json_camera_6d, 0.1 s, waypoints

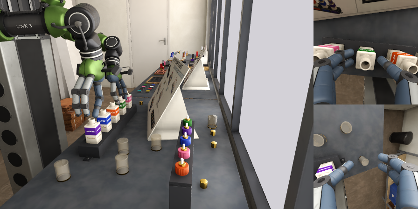R -183 19 576, -5 99 -12, -18 -12 -98, 52, tips 0 -35 145, 12 34 146, -12 34 146. L -161 -22 945, 19 93 30, -17 33 -93, 50, tips 0 34 146, 12 -33 147, -12 -33 147. Base. Camera 377, -2 -95 -32
{"right": {"position": [-0.183, 0.019, 0.576], "rotation": [0.983, 0.024, -0.180, -0.176, -0.124, -0.976], "gripper": 0.052, "thumb": [0.000, -0.035, 0.145], "index": [0.012, 0.034, 0.146], "middle": [-0.012, 0.034, 0.146]}, "left": {"position": [-0.161, -0.022, 0.945], "rotation": [0.966, -0.129, -0.222, -0.169, 0.335, -0.927], "gripper": 0.050, "thumb": [0.000, 0.034, 0.146], "index": [0.012, -0.033, 0.147], "middle": [-0.012, -0.033, 0.147]}, "base": [0.000, 0.000, 0.000]}

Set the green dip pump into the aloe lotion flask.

{"right": {"position": [-0.182, 0.019, 0.576], "rotation": [0.983, 0.024, -0.180, -0.176, -0.125, -0.976], "gripper": 0.052, "thumb": [0.000, -0.034, 0.145], "index": [0.012, 0.034, 0.146], "middle": [-0.012, 0.034, 0.146]}, "left": {"position": [-0.129, -0.061, 0.912], "rotation": [0.963, -0.140, -0.230, -0.174, 0.330, -0.928], "gripper": 0.043, "thumb": [0.000, 0.029, 0.145], "index": [0.012, -0.029, 0.146], "middle": [-0.012, -0.029, 0.146]}, "base": [-0.001, -0.001, 0.000]}
